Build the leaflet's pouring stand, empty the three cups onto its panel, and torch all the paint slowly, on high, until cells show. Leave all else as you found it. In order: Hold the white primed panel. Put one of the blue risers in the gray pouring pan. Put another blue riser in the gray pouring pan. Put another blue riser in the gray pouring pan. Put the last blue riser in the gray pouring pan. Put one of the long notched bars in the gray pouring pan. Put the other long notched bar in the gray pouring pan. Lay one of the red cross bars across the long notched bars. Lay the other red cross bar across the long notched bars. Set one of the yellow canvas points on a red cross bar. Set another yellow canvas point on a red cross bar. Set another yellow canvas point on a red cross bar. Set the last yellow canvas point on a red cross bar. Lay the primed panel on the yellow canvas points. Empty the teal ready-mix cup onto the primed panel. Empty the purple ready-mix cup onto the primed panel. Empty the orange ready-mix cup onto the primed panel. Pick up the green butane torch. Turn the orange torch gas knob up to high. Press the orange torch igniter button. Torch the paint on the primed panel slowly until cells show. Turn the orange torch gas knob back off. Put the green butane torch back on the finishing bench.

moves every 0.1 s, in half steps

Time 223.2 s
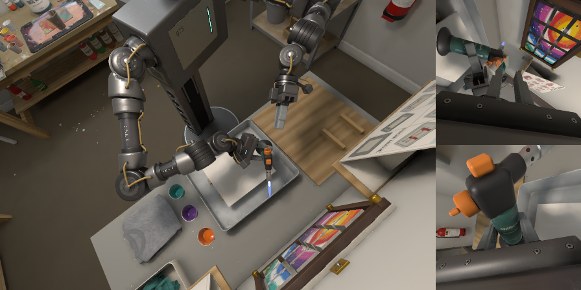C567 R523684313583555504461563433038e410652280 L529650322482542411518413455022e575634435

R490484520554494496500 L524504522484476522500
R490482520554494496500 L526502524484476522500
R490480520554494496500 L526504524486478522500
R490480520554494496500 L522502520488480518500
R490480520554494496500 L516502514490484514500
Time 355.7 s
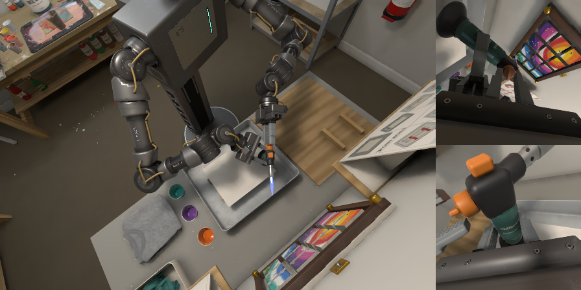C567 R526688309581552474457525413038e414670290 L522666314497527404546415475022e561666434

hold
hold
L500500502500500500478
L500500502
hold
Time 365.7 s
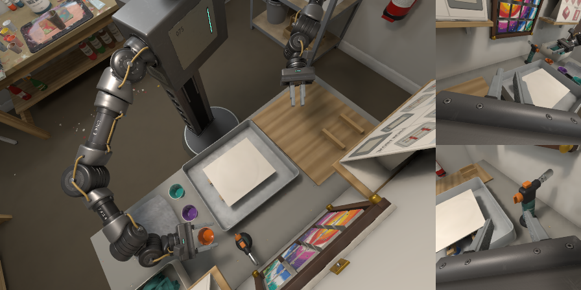C567 R471690241587544520523500403058e377638281 L549657347497527404400505504020e583624468

done
